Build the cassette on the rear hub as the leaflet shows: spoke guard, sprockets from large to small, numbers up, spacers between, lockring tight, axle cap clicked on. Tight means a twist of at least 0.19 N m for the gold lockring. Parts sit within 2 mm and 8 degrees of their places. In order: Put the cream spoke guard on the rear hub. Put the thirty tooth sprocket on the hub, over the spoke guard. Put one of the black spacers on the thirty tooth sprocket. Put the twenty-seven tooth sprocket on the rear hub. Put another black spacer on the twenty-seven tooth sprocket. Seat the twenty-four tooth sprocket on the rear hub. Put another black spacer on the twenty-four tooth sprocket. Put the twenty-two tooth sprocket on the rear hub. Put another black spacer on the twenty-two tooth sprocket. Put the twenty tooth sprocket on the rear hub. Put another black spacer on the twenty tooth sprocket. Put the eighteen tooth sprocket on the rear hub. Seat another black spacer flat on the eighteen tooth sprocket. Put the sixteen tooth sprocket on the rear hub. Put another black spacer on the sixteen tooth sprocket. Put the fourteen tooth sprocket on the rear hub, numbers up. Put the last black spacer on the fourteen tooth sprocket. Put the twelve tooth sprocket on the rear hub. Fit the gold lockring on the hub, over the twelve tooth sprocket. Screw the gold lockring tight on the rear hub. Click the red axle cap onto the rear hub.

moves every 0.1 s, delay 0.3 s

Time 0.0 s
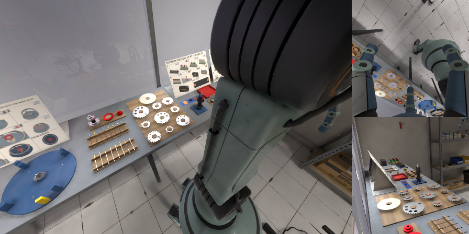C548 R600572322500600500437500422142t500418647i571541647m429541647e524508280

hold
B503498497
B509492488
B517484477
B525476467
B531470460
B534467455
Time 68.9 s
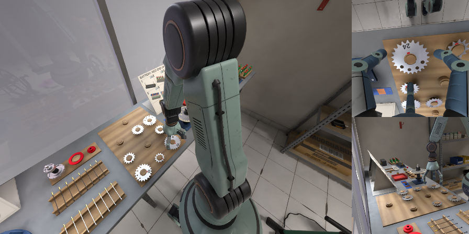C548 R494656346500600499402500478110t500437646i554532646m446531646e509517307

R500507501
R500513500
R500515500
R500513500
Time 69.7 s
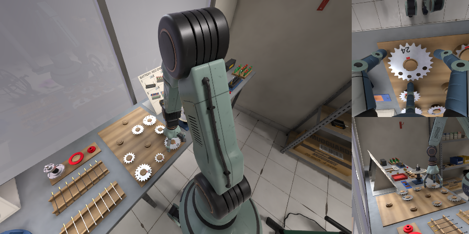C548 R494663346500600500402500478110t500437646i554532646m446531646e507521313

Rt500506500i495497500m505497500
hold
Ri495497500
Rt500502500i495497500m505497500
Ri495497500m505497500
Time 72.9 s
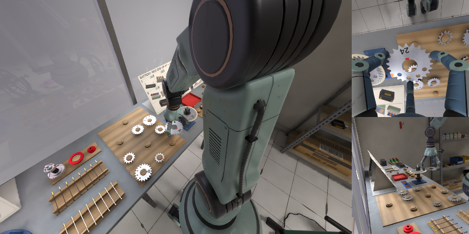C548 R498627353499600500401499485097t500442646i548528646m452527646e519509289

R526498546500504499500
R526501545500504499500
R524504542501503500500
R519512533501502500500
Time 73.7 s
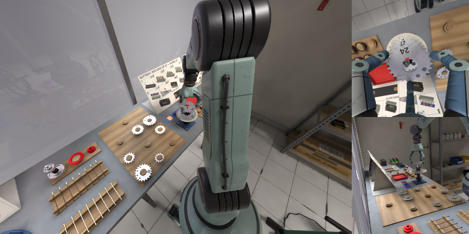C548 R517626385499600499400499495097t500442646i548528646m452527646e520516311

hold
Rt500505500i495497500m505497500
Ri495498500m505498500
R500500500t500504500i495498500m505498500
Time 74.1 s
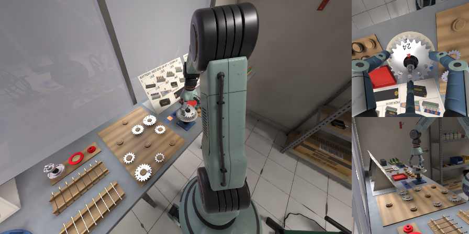C548 R518633387500600500400499495091t500443646i545526646m455525646e520519316

Rt500505500i495498499m505498499
Rt500505500i496498498m504498498
Rt500505500i494496494m505497495
Rt500505500i495497494m505497494
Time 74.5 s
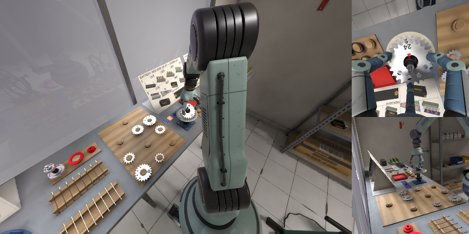C548 R518633387500600500400500495079t500449646i539523646m461523646e520519316

Rt500505499i496497494m504497494
Rt500505498i496498494m504498494
Rt500506495i496498494m504498494
Rt500505494i496498494m500501500
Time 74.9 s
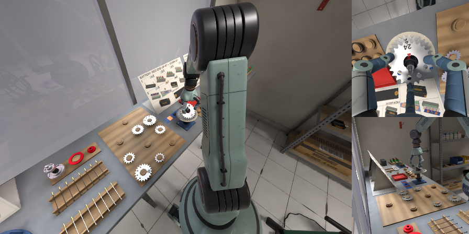C548 R518633387500600500400500495066t500454646i533519640m467519641e520519316

Rt500504495i496498497m499501502
Rt500505494i496497499
Rt500504495i496497500
Rt500504495i495497500
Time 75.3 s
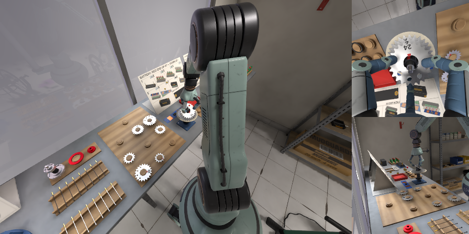C548 R518633387500600500400500495056t500461641i528516633m469518637e520519316

Rt500503496i495497500
Rt500503498i495498500
Rt500503499i495497500
Ri495497500
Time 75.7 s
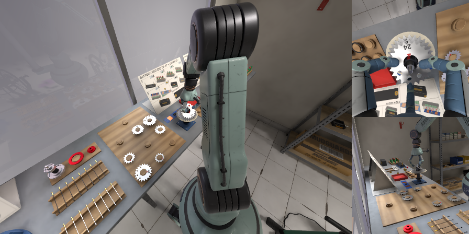C548 R518633387500600500400500495049t500467635i523513633m468519639e520519316

Rt500502500i495497500
Rt500499501i495497500
Rt500497501i495497500
Ri495497500
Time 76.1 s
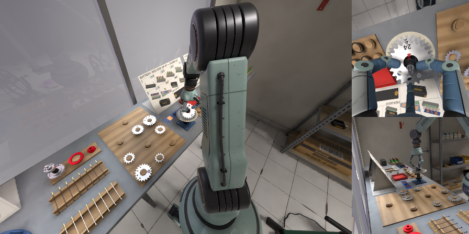C548 R518633387500600500400500495043t500470633i518510633m468519639e520519316

Ri495497499
Ri495497499
Ri495497500
Rt500502499i499499499m502498499
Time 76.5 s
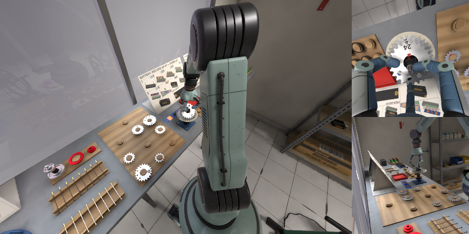C548 R518633387500600500400500495040t500467634i512507633m468519639e520519316

Rt500503499i498499498m504497499
Ri498499497
hold
hold
hold
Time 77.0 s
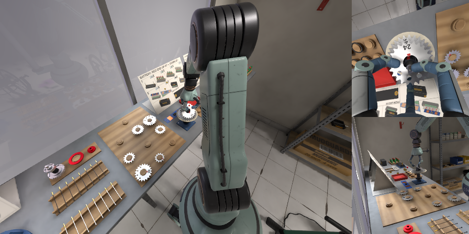C548 R518633387500600500400500495036t500469633i510505633m469518638e520519316

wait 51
Rt500495504i506504504m496502502
Rt500482512i525515513m486508507
Rt500472512i537521513m478513508
Rt500474509i538522510m480512506
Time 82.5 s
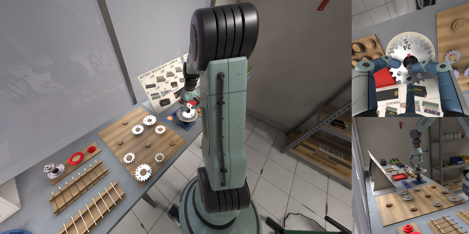C548 R518633387500600500400500495034t500470633i510505632m471517638e520519316

hold
hold
hold
Rt500499499
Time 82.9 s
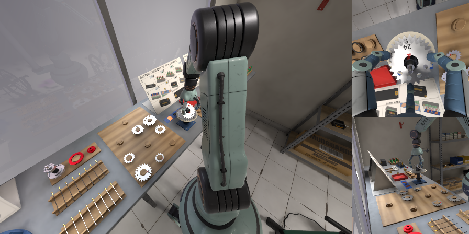C548 R518633387500600500400500495097t500442646i546527647m450529647e520519316

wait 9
R500499500
R500495500
R500490500
R500486500
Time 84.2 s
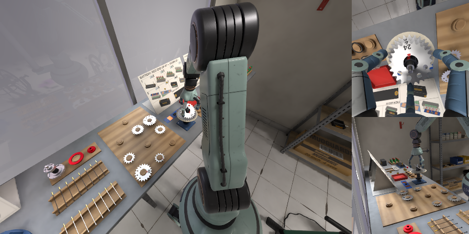C548 R518633387500600500400500495108t500438647i553531647m447531647e520519316

R500484500
R500485500
R500488500
R500494500
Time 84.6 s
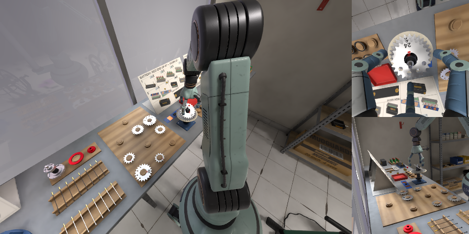C548 R518628387500600500400500495108t500438647i553531647m447531647e521518314

hold
hold
R502501496502505501500t500506500i497498500m504498500
R503501492504509502500i491495500m508495500
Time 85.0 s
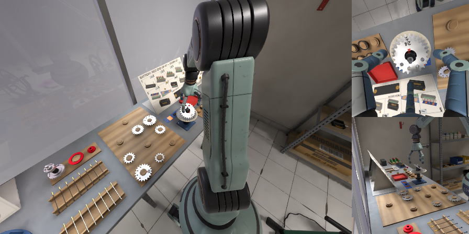C548 R518624387500600500400500495108t500438647i553531647m447531647e521517312

R503501491506511503500m504498500
R503501491506512503500i497498500m504498500
R503501491506512503500i498499500m503498500
R502501492505510502500t500501500
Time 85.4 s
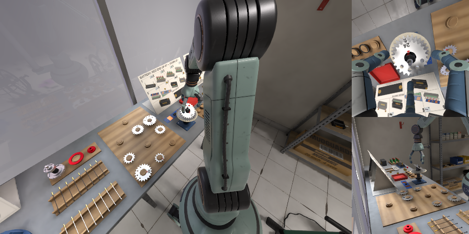C548 R519624384497600505400497506095t500443647i547527647m452528647e521515308

R501501495t500503500
Rt500504500
R500500500500501500500t500503500i496498500m504498500
Rt500502500i499499500m501500500
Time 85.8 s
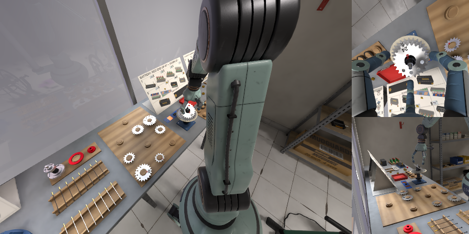C548 R519625381495599513402493519091t500444647i546526647m455526647e522513303

R500500500t500503500i495497500m505497500
Rt500501500i501500500m499501500
R500503500
R500506500
R500507500
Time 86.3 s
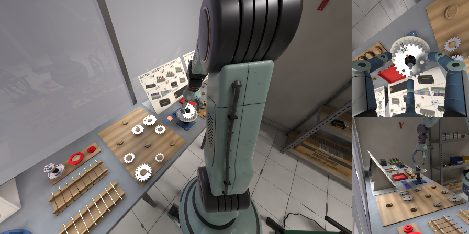C548 R519625381495599513402493520085t500448647i543525647m457525647e522513302

R499507500m499500500
R499507500
R500507500
R500507500
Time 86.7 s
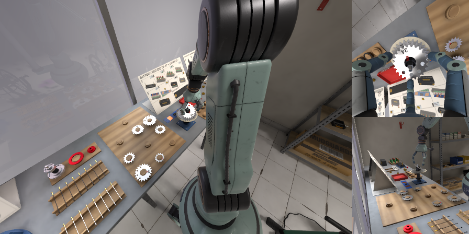C548 R520627381495599513402493520086t500449647i544525647m456526647e522513303

R500507500
R500507500
R500507500
R500506500
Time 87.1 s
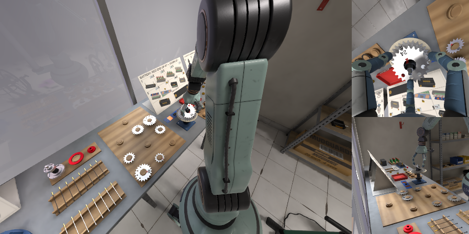C548 R519630381495599513402493520086t500449647i544525647m456525647e522514305

R500506500
hold
hold
hold
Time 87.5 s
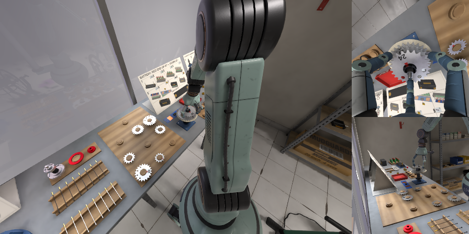C548 R519633381495599513402493520086t500449647i544525647m456526647e522515307

R500501500
hold
hold
R500499500
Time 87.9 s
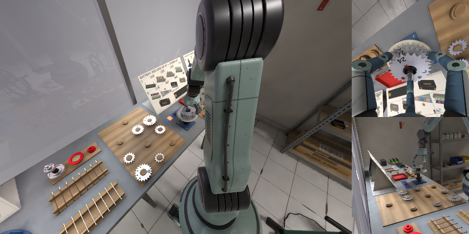C548 R519634381495599513402493520086t500449647i544525647m455526647e522515307

R500499501
R500500502
R499500502
R499500503
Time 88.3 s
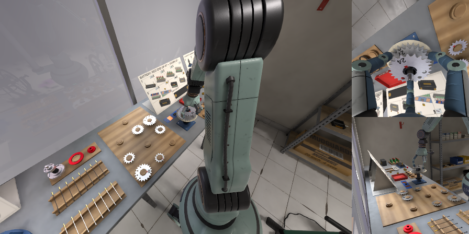C548 R519634381495599513402493520086t500449647i544525647m455526647e522515307

Rm500501500
hold
hold
R500500501500499500500
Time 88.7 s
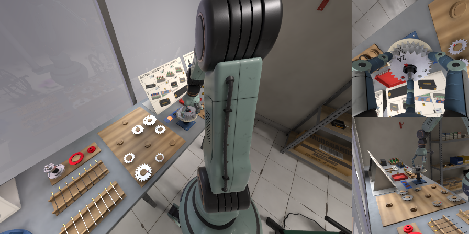C548 R519633382495599513402493520087t500449647i544525647m455526647e522515308

hold
R500500502500498500500
R499500502500498500500m499500500
R499500502500498500500
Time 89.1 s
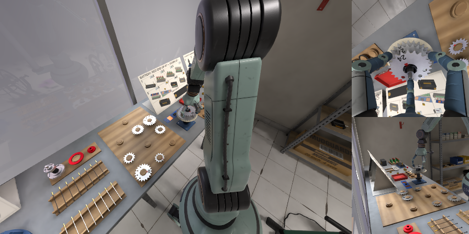C548 R519633383495599513402493519087t500449647i544525647m456526647e522515308

R499500501500498500500m500499500
R500500501500498500500
R500500502
hold
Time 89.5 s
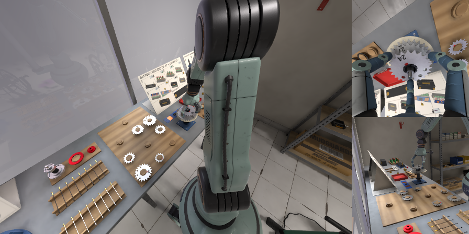C548 R519633383495599513402493516087t500448647i544525647m455526647e522515309

hold
hold
hold
R499490502496500499500t500491500i508505500m492505500
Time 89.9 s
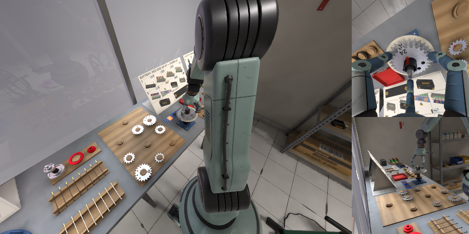C548 R519633384495599513401493515087t500448647i545525647m455526647e522515309

R498479505493500497500
R497476508492500496500t500492500
R497479509492500497500
R498488506495501498500
